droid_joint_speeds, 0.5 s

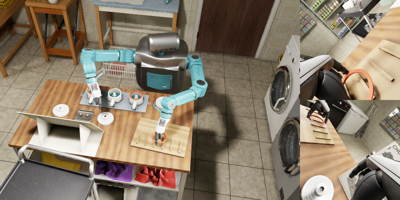R joints 140 59 -96 85 102 -73 2, 638 -330 151, 0 0 -100, 90 44 0, 47, tips 15 4 125, 15 89 125, 6 43 75. L joints 118 13 -84 58 69 -70 40, 761 69 49, 0 -1 -100, -99 15 -1, 59, tips 15 3 125, 15 -98 126, 6 -44 66. Torso joints 86. Base. Camera 1784 138 1418, -69 -9 -72, -15 99 2

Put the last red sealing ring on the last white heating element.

[0.00, 0.00, 0.00, 0.00, 0.00, 0.00, 0.00, 0.51, 0.000, 0.000, 0.000, 0.000, 0.000, 0.000, 0.000, 0.000, 0.000, 0.17, 0.24, -0.01, 1.01, 0.00, -0.38, 0.72, 0.53, 0.000, 0.000, 0.000, 0.000, 0.000, 0.000, 0.000, -0.002, -0.005, -0.001, 0.000, 0.000, 0.000]
